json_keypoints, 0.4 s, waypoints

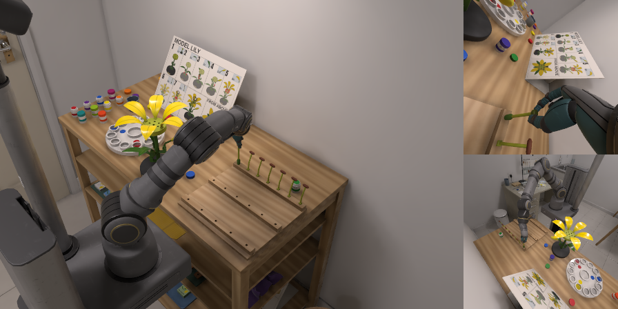R 583 122 120, 23 -13 -97, 50 87 0, 0, tips 19 33 104, 19 53 104, 5 28 64. Base. Camera -238 -669 1022, 54 55 -64, 71 -70 0
{"arm": {"points": [555.8, 137.2, 236.2, 578.3, 113.3, 120.4, 588.3, 130.6, 120.4], "thumb": [18.6, 32.6, 103.9], "index": [18.9, 53.4, 104.2], "middle": [4.8, 28.5, 64.1]}, "base": [0.0, 0.0, 0.000]}

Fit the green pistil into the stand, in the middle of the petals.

{"arm": {"points": [501.1, 190.1, 366.8, 523.6, 166.1, 250.9, 533.6, 183.5, 251.0], "thumb": [19.1, 39.1, 101.5], "index": [18.0, 47.1, 102.3], "middle": [4.8, 28.6, 64.3]}, "base": [0.0, -0.2, 0.000]}
